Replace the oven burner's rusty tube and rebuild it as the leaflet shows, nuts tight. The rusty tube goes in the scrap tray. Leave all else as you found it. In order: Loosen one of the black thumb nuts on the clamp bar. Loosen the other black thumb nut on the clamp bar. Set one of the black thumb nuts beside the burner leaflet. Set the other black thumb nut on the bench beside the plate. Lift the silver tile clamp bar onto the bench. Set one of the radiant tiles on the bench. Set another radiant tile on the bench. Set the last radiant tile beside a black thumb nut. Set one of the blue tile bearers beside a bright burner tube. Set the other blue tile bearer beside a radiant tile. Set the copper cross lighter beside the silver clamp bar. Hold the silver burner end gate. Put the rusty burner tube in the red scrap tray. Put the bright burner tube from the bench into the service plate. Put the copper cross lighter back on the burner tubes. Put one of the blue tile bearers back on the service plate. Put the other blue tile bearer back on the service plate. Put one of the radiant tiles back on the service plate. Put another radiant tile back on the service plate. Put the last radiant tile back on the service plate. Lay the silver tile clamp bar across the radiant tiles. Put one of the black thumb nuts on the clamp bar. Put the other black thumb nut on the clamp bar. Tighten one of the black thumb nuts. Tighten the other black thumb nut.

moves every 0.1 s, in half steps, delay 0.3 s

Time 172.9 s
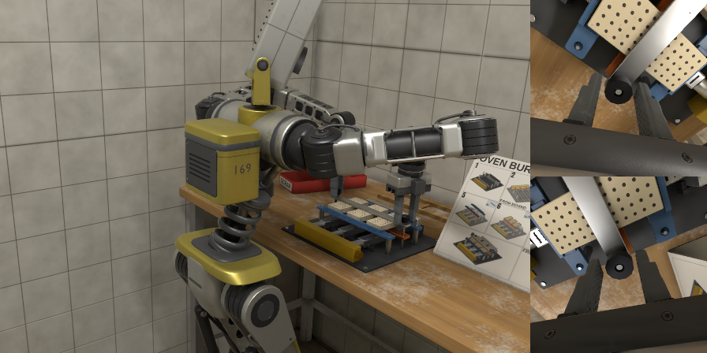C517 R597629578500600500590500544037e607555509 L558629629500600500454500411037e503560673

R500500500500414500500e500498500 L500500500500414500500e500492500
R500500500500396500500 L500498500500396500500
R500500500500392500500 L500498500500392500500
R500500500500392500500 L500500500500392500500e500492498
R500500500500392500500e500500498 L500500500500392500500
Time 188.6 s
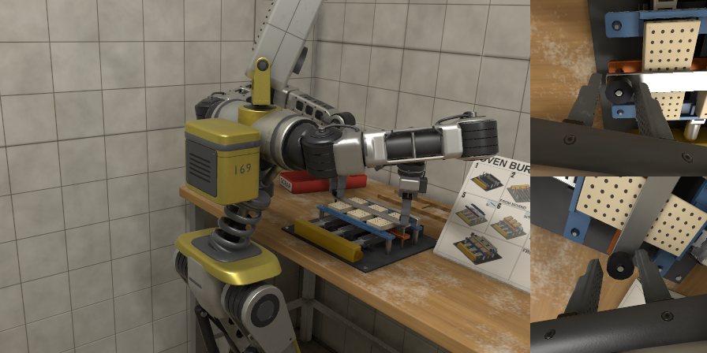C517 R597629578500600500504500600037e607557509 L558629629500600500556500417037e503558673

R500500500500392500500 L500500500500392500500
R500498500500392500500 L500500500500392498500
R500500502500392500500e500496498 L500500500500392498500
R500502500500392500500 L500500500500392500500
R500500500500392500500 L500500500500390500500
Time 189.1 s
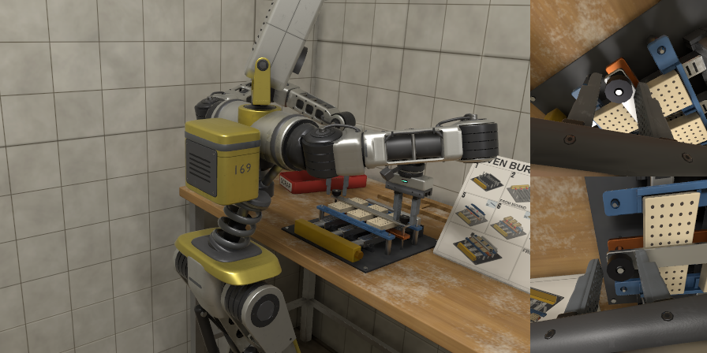C517 R597629578500600500416500554037e608558508 L558629629500600500600500506037e503556672

R500500500500392502500 L500500500500390500500e500490498
R500500500500392502500 L500500500500392500500
R500500500500392500500 L500500500500392500500
R500500500500392500500e500498500 L500500500500392500500e501488496
R500500500500392500500 L500500500500392500500
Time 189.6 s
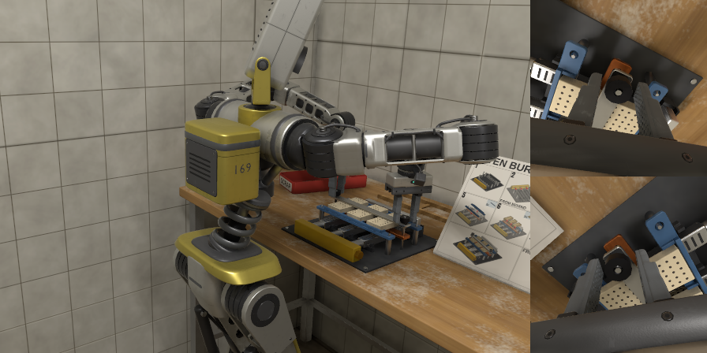C517 R597629578500600500410500456037e608558508 L558629629500600500545500589037e504554672

R500498500500392500500 L500500500500392500500
R500500500500392500500 L500500500500392500500
R500500500500390500500e500498500 L500500500500392500500e503484494
R500500500500390500500 L500500500500392500500
R500500500500392500500 L500500500500392500500
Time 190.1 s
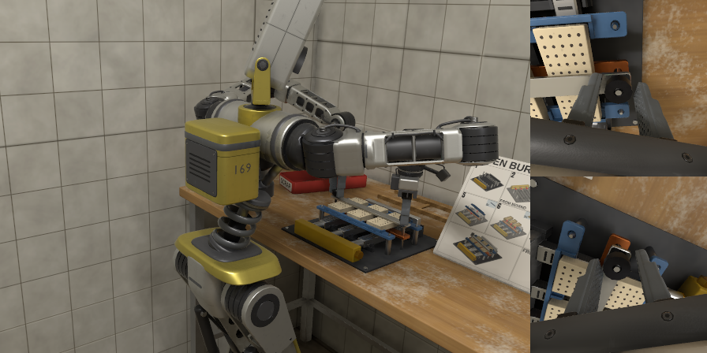C517 R597629578500600500493500400037e608559508 L558629629500600500446500584037e504551671

R500502500500392500500 L500500498500392500500
R500500500500392500500e500500502 L500500498500392500500
R500500500500392500500 L500500500500392500500e504482490
R500500500500400500500 L500500500500400500500
R500500500500438500500 L498500500500438500500
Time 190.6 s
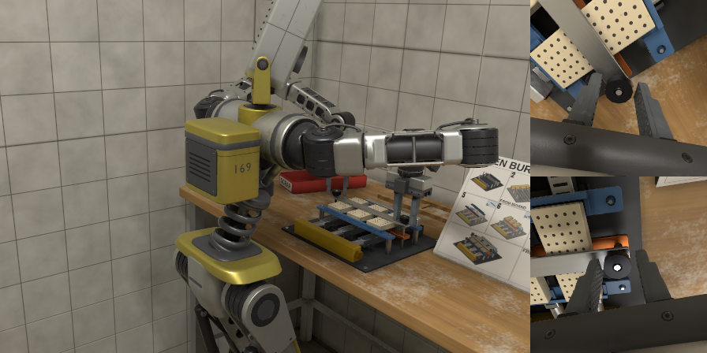C517 R597629578500600500583500444037e608559508 L558629629500600500400500496037e505548670

hold
L500500502500498500500
R500500500500500500463 L502500502500500500463
hold
hold
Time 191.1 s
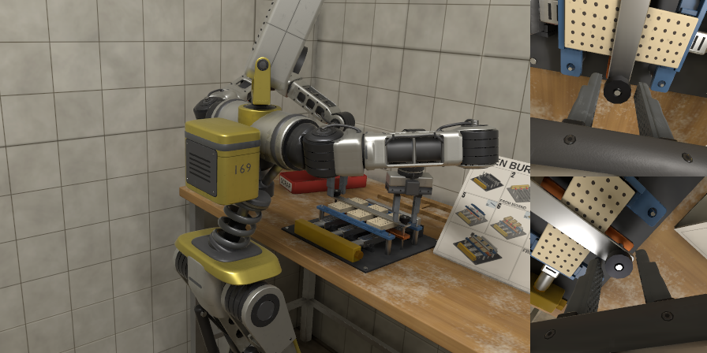C517 R597629578500600500600500499037e608560508 L558629629500600500419500442037e505545668

hold
R498500500500508500500 L500500500500508500500
R498500500500546500500 L500500500500546500500
R498500500500588500500e500494502 L500500500500586500500
R500500500500606500500 L500500500500604500500
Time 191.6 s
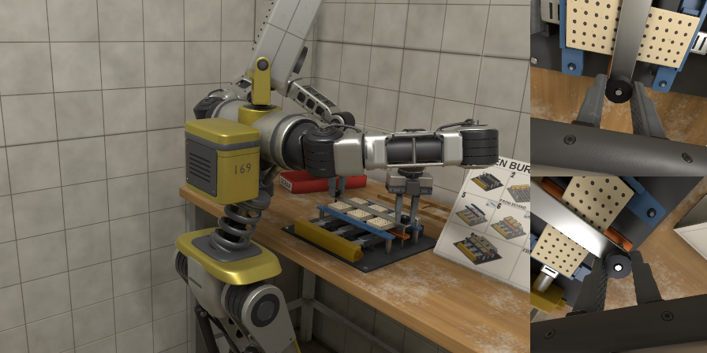C517 R597629578500600500600500497026e608560508 L558629629500600500418500443027e505545668

R500500498500608500500 L500500500500608500500
R500500498500608500500e500498502 L500500500500608500500
R500500498500608500500 L500500500500608500500
R500500498500608500500 L500500500500608500500
R502500498500608500500e498492498 L500500500500610500500
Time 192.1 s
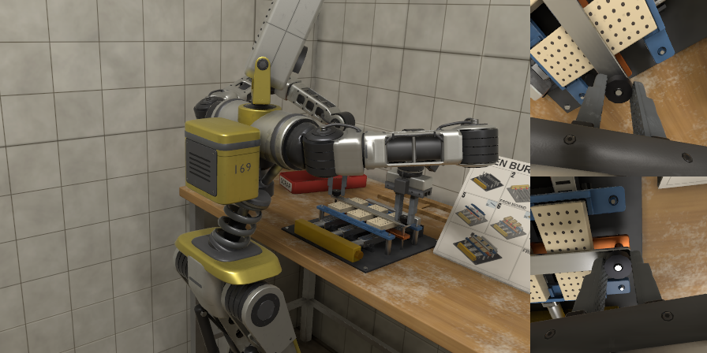C517 R597629578500600500556500417026e608559508 L558629629500600500406500533027e504549670

R503500496500608500500 L500500500500610500500e498506502
R503500496500610500500 L500500500500608500500
R503500496500610500500 L500500500500608500500
R501500494500608500500 L500500500500608500500
R501500494500608500500 L500500500500608500500
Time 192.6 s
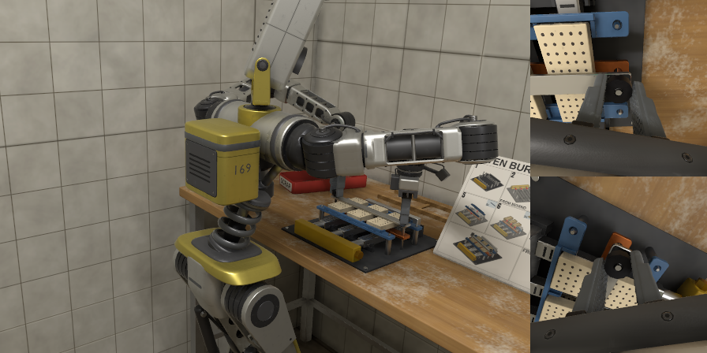C517 R597629579500600500457500410026e608558509 L558629629500600500481500598027e504552671

R501500494498610500500e498494500 L500500500500608500500e499506504
R501500494498610500500 L500500500500608500500
R499500494498608500500 L500500500500608500500
R499500494498608500500e498494500 L500500500500608500500e500504502
R499500494498608502500 L500500500500608500500
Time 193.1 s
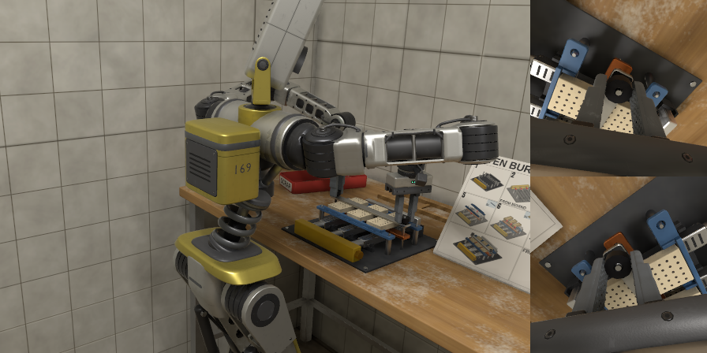C517 R597629579500600501400500491026e608558509 L558629629500600500575500566027e504555672

R499500494498608502500 L500500500500610500500
R497500493498610502500 L500500500500610500500
R497500493498610502500e498494500 L500500500500608500500e500502502
R497500495500608502500 L500500500500608500500
R497500495500608502500 L500500500500608500500
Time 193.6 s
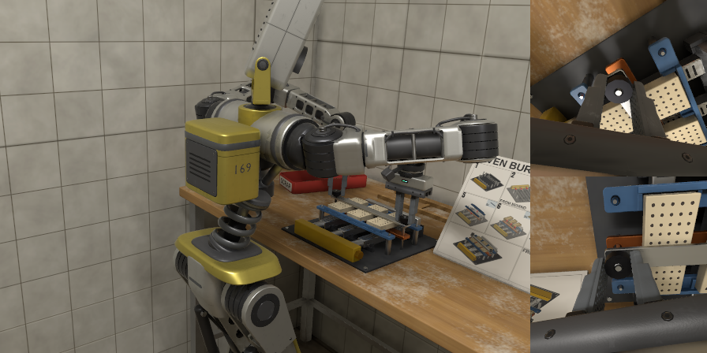C517 R597629579501600501442500582026e608558509 L558629629500600500595500468027e504557673

R497500495500608502500e498492500 L500500500500608500500
R497500495500608502500 L500500500500608500500
R497500495500608502500 L500500500500608500500e500500500
R496500497500608502500 L500500500500608500500
R496500497500602502500 L500500500500602500500
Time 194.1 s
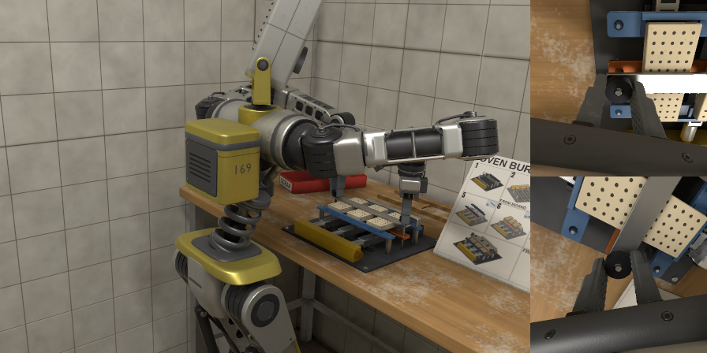C517 R597629578501600500541499591026e607556509 L558629629500600500521500402027e503559673

R498500498500562500500 L500500500500562500500
R498500498500520500500 L500500500500520500500
L500500500500504500500
hold
R498500498500500500500
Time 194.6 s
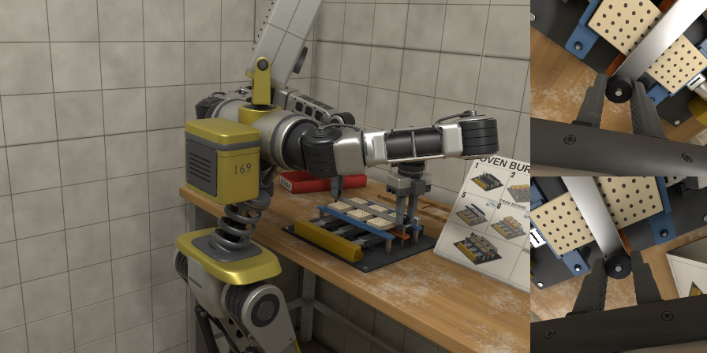C517 R597629578500600500590499544026e607556509 L558630629500600500454500411027e503560673

hold
R498500498500500500511 L500500500500500500510
hold
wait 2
R500500500500492500500 L500500500500492500500
R500500500500456500500 L500500498500456500500
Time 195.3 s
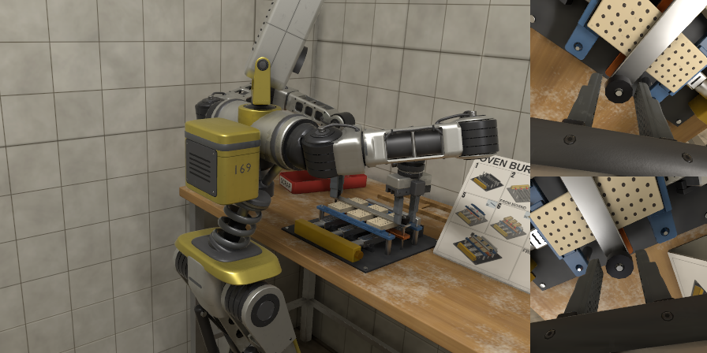C517 R597629578500600500590500543037e607556509 L558629629500600500454500411037e503560673

R500500500500418500500 L500500498500420500500
R500500500500402500500e500498502 L500500500500404500500e500492498
R500500500500400500500 L500500502500400500500
R500498500500400500500 L500500500500398500500
R500500500500400500500 L500500500498398500500
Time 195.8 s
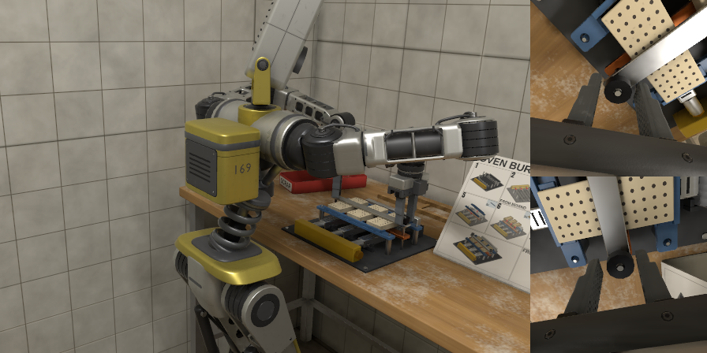C517 R597629578500600500564500577037e607556509 L558630629500600500494500400037e503559673

R500500500500400500500 L500500500498400500500e498490500
R500500500500400500500 L500500500500400500500
R500500500500400500500e500498502 L500500500500400500500
R500500500500398500500 L498500500500400500500
R500500502500398500500 L498500500500400500500
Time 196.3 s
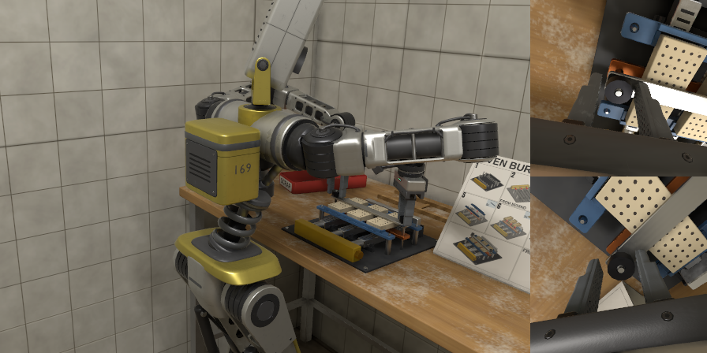C517 R597629578500600500474500596037e607557508 L558630629500600500579500438037e503557673

R500500500500400500500 L500500500500400500500
R500500500500400500500e500498500 L502500500500400500500e503490496
R500500500500400500500 L500500500500398500500
R500500500500400500500 L500500500500398500500
R500500500500406500500 L500500500500408500500
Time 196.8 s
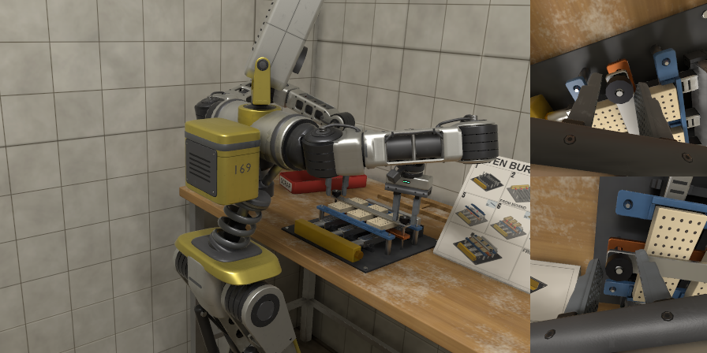C517 R597629578500600500406500533037e608558508 L558630629500600500596500529037e504556672

R500500500500442500500 L500500500500444500500
R500500500500480500500 L500500498500480500500
hold
R500500500500500500463 L500500500500500500463
hold
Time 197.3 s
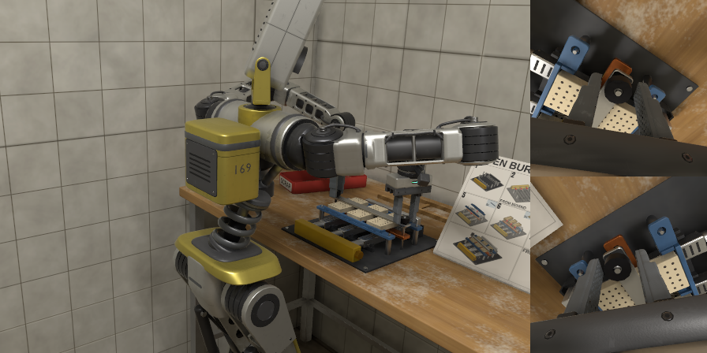C517 R597629578500600500408500461037e608559508 L558630629500600500551500586037e504555672

hold
hold
R498500498500508502500 L500500500500508500500
R498500498500544502500e499494504 L500500500500544500500
R498500498500582500500 L500500500500582500500
